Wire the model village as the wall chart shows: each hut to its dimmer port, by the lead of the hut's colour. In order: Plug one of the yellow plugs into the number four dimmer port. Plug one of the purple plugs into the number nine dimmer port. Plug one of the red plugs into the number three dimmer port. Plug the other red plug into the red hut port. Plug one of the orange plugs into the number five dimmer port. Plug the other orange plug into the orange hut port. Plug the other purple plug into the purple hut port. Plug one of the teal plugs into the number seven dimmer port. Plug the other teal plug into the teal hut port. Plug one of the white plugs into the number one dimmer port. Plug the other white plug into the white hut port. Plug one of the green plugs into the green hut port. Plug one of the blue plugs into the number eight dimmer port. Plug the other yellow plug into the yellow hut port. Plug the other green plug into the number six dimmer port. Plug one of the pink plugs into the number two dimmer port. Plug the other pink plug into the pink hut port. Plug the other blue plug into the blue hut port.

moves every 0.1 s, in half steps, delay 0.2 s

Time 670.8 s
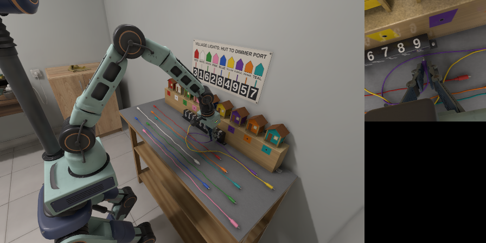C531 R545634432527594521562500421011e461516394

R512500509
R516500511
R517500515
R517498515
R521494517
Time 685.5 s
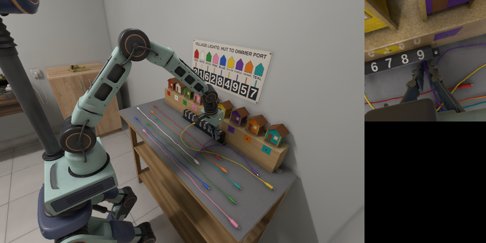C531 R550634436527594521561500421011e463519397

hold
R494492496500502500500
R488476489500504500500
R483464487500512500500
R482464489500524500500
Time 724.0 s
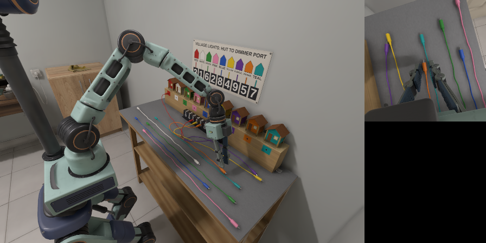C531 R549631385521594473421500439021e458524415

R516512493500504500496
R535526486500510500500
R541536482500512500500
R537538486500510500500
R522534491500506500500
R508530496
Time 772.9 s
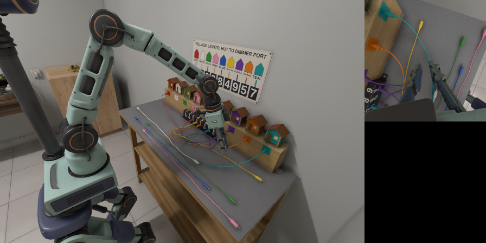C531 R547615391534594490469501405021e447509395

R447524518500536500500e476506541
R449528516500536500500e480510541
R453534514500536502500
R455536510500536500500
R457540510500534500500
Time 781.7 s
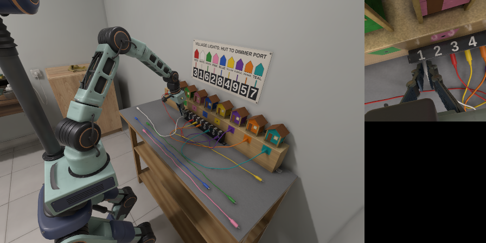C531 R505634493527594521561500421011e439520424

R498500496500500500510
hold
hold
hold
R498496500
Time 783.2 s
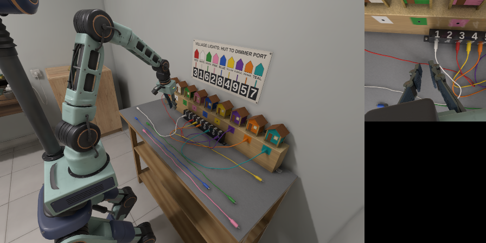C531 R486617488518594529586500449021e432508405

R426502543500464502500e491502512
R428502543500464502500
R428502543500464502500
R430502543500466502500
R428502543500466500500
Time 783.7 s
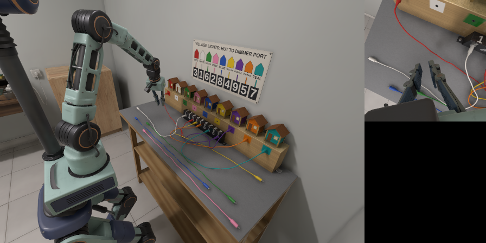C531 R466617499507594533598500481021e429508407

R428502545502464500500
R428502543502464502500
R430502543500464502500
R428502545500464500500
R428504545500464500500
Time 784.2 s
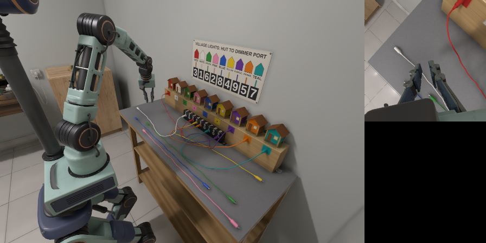C531 R444617512494594533598500518021e430511414

R430512545502464502500
R434522545502464502500
R446538542500466500500
R454550538500468500500
R469552531502474502500
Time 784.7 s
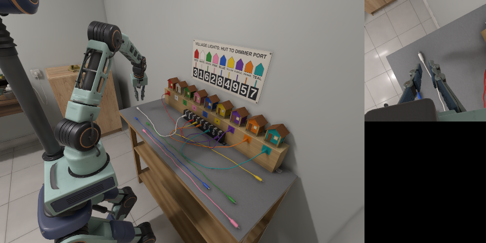C531 R428621523484594530588500547021e431517423

R483544519502482500500
R494524510502492500500
hold
hold
hold
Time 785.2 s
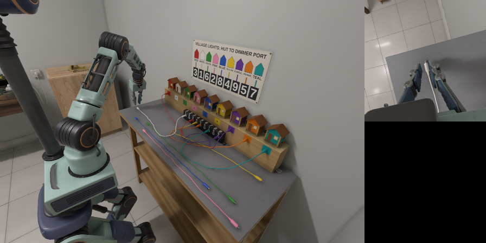C531 R422631529479594527579500561021e434526433

R504518494
R506534490500502500500
R506540490
R504536494500502500500
R502530496500502500500
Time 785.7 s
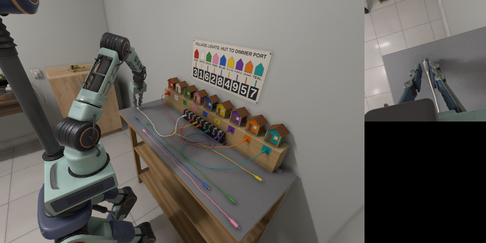C531 R423637528479594527580500561021e436527434

R502524500
R500512500
R500508500500500500490
R500508500498500500490
R502508500500500500491
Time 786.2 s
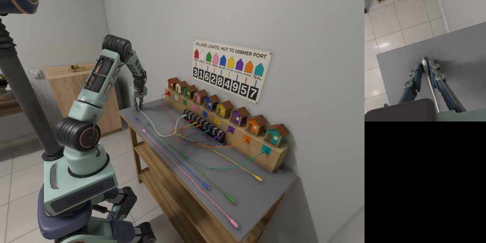C531 R423641527479594528580500560019e436529435

R502508500500500500488
hold
hold
hold
hold
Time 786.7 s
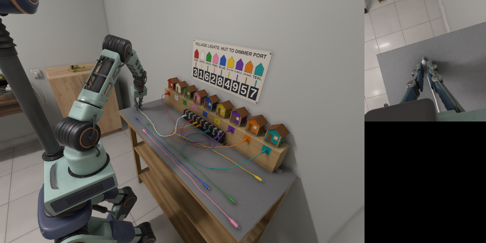C531 R423641527479594528580500560011e436529435

R502486498500506498500
R504464496500514498500
R506444490500522500500
R511440482500530500500
R515442477500534500500
R519444477500536500500
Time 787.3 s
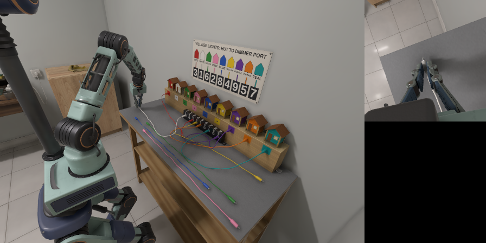C531 R424634526482594530586500552011e433524431

R525450479498536500500
R533456479498534500500
R541464480500534500500
R549472482500534500500
R555482489500534500500
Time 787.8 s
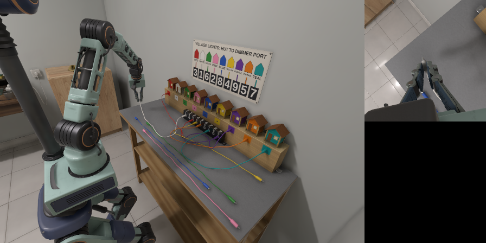C531 R430620520493594534598500521011e426514420

R556492491498534498500
R558496491500536498500
R558496493500536498500
R560498493500536500500
R560498493500534500500
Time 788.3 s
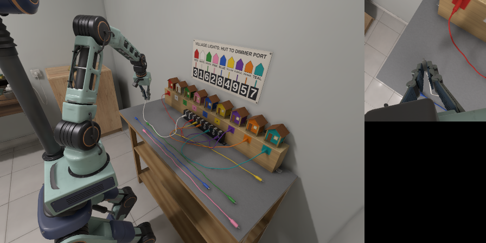C531 R446616516505594534599500484011e424512417

R560498493500534498500
R558498493500536498500
R556500497500534498500
R560500499500534498500
R560502507500536498500
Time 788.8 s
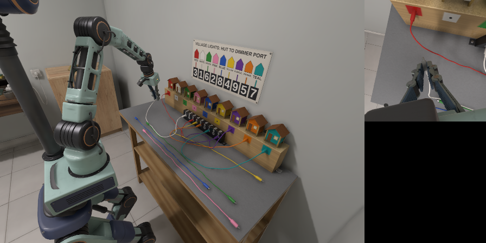C531 R461615514515594531590500455011e423513419

R555506517500534500500
R551510526500534500500
R549512532502532498500
R541512532502522498500
R531510525500512498500
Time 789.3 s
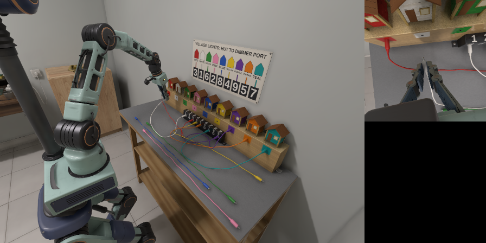C531 R476616517524594523570500429011e425519428

R519504513
R506502504
hold
R500500500
hold
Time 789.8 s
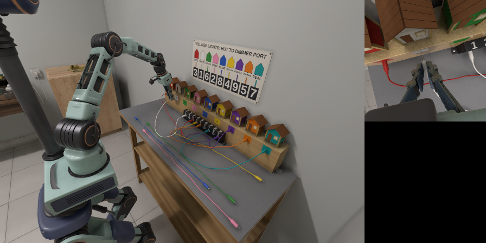C531 R484618523527594521562500421011e427526435

R502498504
R506498508
R510498510500502500500
R514500511
R516500511
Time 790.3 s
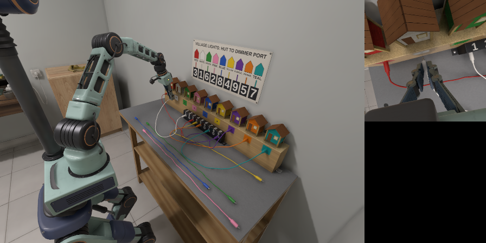C531 R484618524527594521562499421011e427526435

R515500513
R517498515
R521496517
R519496515
R515496513
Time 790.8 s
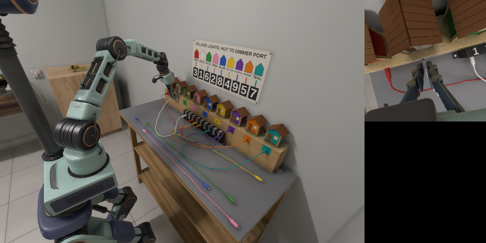C531 R488618526526595519561499421011e430531438

R504498502
R496500498
R496500496
hold
hold
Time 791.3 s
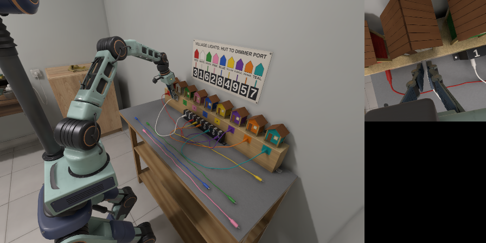C531 R488618527528594521561500421011e430530438

R496500498500500502510
hold
hold
hold
R496490496
R486474489500496500500
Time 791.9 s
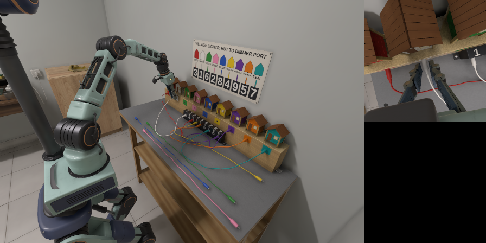C531 R488618526527594521561500421021e430529437

R477468481500488500500
R469478473500474500500e486460463
R465490468498466500500e490460457
R464496466498464500500
R466498466500466502500
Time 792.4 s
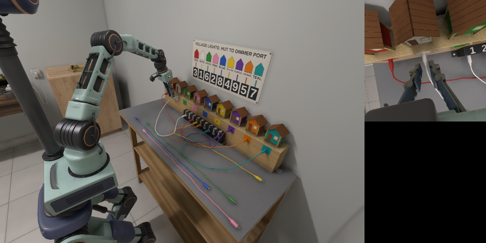C531 R483613523525594524569500428021e427523431

R466500464500464502500
R466502462498464502500
R468506460498464502500
R472506459498466502500
R476508457500464502500
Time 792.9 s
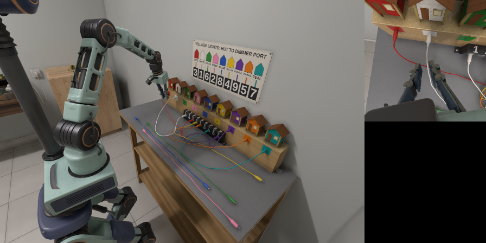C531 R473612513516594531589500455021e428513419

R478510459500464502500
R478512457498464500500
R478512457498464500500
R478514457500464502500
R480518459500464502500
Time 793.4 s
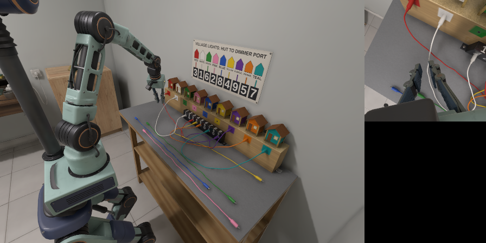C531 R466615501505594534599499488021e430508408

R478520463498466502500
R476522463498464502500
R476522465500464502500
R476524467500464500500
R473526469498464500500
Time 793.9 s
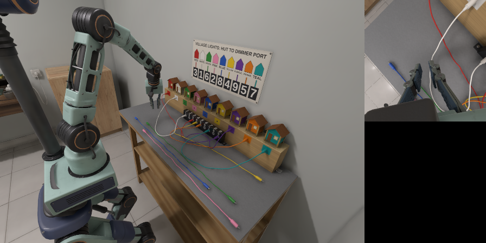C531 R459620490492594533597500525021e434506401

R473528469498464500500
R473528471500464502500
R473528473500468502500
R477526477498476500500
R483518481498484500500e500502504
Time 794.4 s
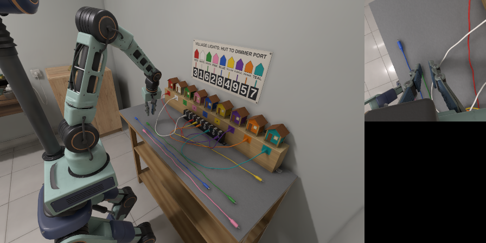C531 R453627482482594529585500553021e437507400

Re496500504
R498500498
R500500500500500500500
hold
hold
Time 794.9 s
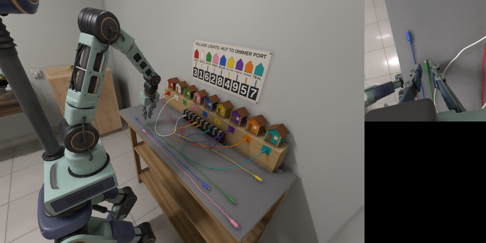C531 R449631478479594526577500563021e438507400

R504518494500504500500
R506536490500508500500
R504540490500508500500
R502536494500506500500
R502530496500504500500
R500522500
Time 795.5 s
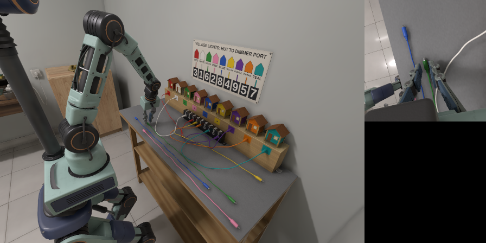C531 R450638477480594527580500560021e440509402

R500512500
hold
hold
R500504500500500500490
R500504500500500500490
R500504500500500500490
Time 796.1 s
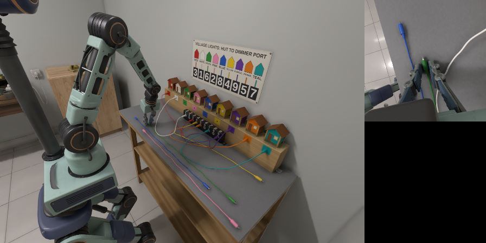C531 R450641476480594528581500559021e443510404

R498504500500500500494
R498504500500500500494
R498502500500500500494
hold
hold
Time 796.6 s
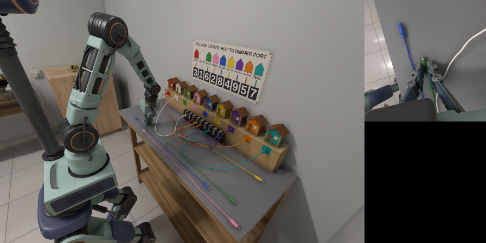C531 R451641476480594528581499558011e443510404

R500484500500506502500
R502464502500512502500
R508452506500522500500
R514452511498530500500
R521456513498534500500
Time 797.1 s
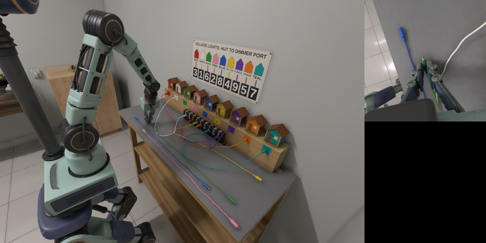C531 R451636476482594529585500553011e440509401

R525460517500534500500
R527464519500536498500
R529464519500536498500
R531464521502534500500
R533468520500534500500
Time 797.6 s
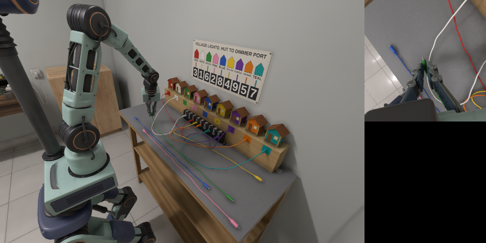C531 R457625481492594533597500523011e432505398

R535472520500534498500
R537476520500534498500
R541482520500536500500
R543486518500536500500
R545492518500534498500
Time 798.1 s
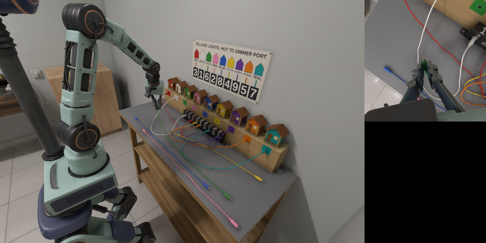C531 R467617486503594534600500491011e429504398

R547494518502534498500
R547496518502534498500
R545498516500534498500
R545498518500536498500
R545502522500536498500
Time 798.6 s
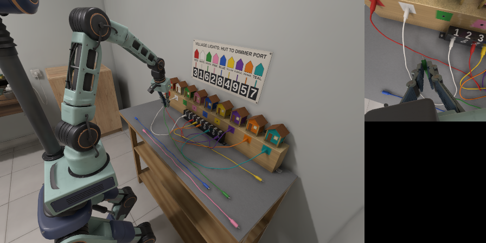C531 R480615491515594531590500456011e430507405

R543504526500534498500
R541506528502534500500
R539508528502534498500
R539508530500532498500
R535510530500522498500
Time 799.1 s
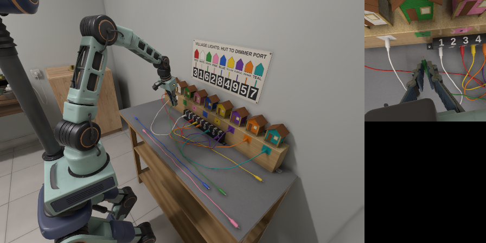C531 R492616498524594524570500429011e431513417

R531510525500512500500
R517506515
hold
hold
hold
